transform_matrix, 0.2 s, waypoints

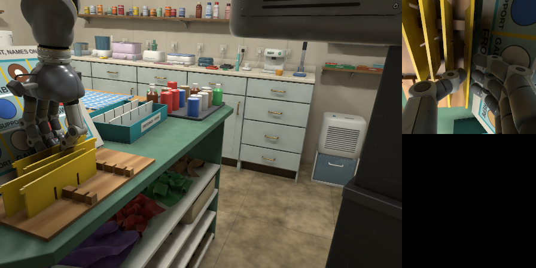R 490 302 871, 8 3 -100, 92 39 9, 7, tips 0 -16 175, 30 15 178, 0 15 178, -30 15 178. Base. Camera -130 513 1109, 64 -69 -33, -72 -69 5
matrix: -0.394 0.916 0.079 0.490 0.919 0.392 0.033 0.302 0.000 0.086 -0.996 0.871; gripper: 0.007; thumb: 0.000 -0.016 0.175; index: 0.030 0.015 0.178; middle: 0.000 0.015 0.178; ring: -0.030 0.015 0.178
base: 0.000 0.000 0.000

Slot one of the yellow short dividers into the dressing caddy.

matrix: -0.394 0.916 0.081 0.489 0.919 0.392 0.034 0.302 -0.001 0.087 -0.996 0.870; gripper: 0.010; thumb: 0.000 -0.019 0.176; index: 0.030 0.013 0.178; middle: 0.000 0.013 0.178; ring: -0.030 0.013 0.178
